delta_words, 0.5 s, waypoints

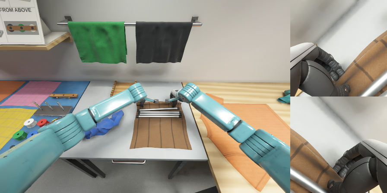R 169 516 456, -1 100 3, 1 -3 100, 16, tips 16 34 122, 21 63 124, 4 66 124. L -17 516 455, 1 100 3, -1 3 -100, 18, tips 16 -32 123, 21 -64 124, 4 -67 124. Base. Head 0 45. Camera 1289, 0 71 71, 100 0 0

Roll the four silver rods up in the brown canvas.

R down 5 away 5 tipaway 0 close 14t501509498i500493499m500495499 L down 5 away 5 tipaway 0 close 18t501489498i500509498m500507500 E500500
